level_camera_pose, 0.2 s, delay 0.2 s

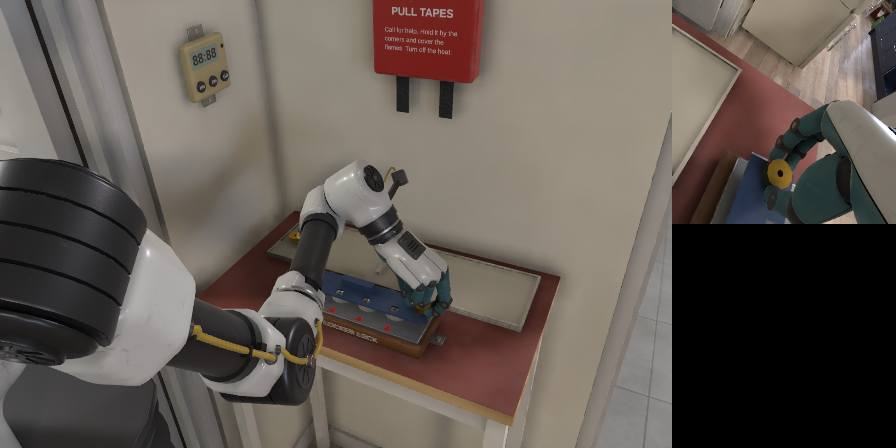R 101 594 664, 1 100 1, 83 0 -56, 19, tips 14 29 124, 24 63 125, 7 63 124, -10 43 56, -22 42 51. Base. Camera 1525, -4 54 84, 100 6 0
R525649416501600501583500444019t500500500i500500500m500500500r500500500l500500500 B500500500

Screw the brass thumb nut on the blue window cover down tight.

R526648416500600500600500504027t500495500i500505500m500505500l501500500
